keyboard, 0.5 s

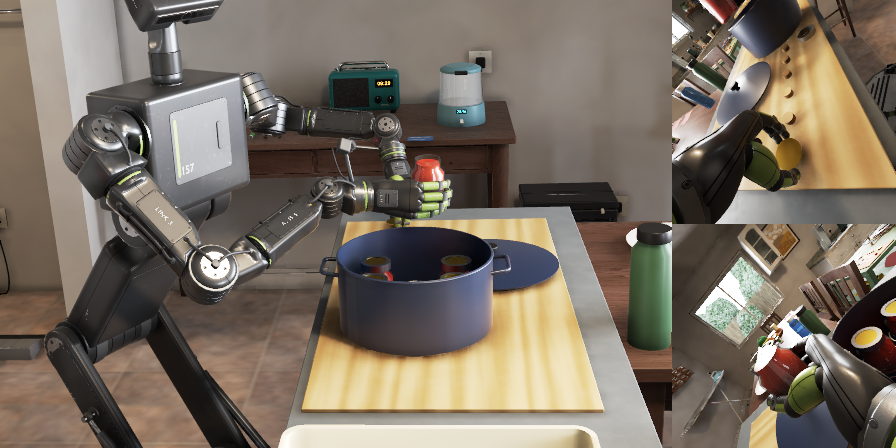R 162 610 1980, 69 9 72, 72 0 -70, 52, tips 15 12 124, 20 79 125, 4 79 125, -13 81 121, -28 83 109. L 105 805 2335, 0 100 -1, -25 1 97, 48, tips 15 -15 125, 24 -78 125, 6 -77 125, -10 -40 66, -21 -39 59. Base. Camera 1634, -2 33 94, 100 5 0

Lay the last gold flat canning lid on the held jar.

R> x15 L> d1 r15 s5 x3 thumb 0 -1 0 ring 0 0 -2
